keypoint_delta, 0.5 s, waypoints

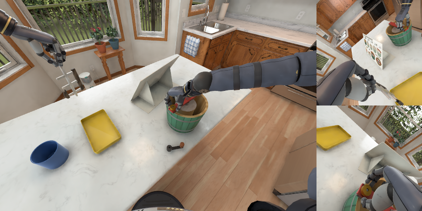R 77 441 393, 1 100 0, -69 1 72, 35, tips 14 21 124, 24 72 125, 6 71 125, -10 40 64, -22 40 58. L -411 237 451, 0 100 0, -77 0 -63, 0, tips 18 -38 124, 25 -52 126, 6 -54 125, -10 -43 56, -22 -42 51. Base. Head -2 48. Camera 665, 0 74 67, 100 0 0

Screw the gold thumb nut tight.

R500501502511499526489499472t500500500i500500500m500500500r500500501l500499502 L500500500t496489496i498506498m499509495r500501500l500500500 B500500500
